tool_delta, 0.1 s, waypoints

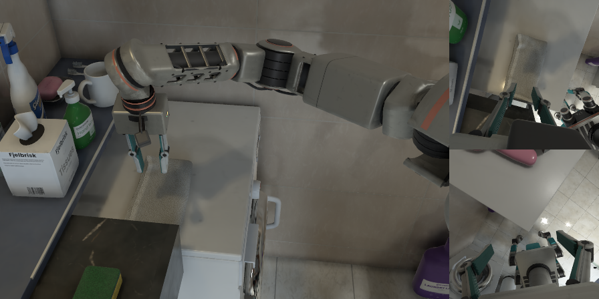R 864 697 714, 0 100 0, 61 0 -79, 144. L -164 685 776, 1 99 14, 100 0 -4, 40. Camera 1596, -1 64 77, 100 1 0

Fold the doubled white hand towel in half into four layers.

done
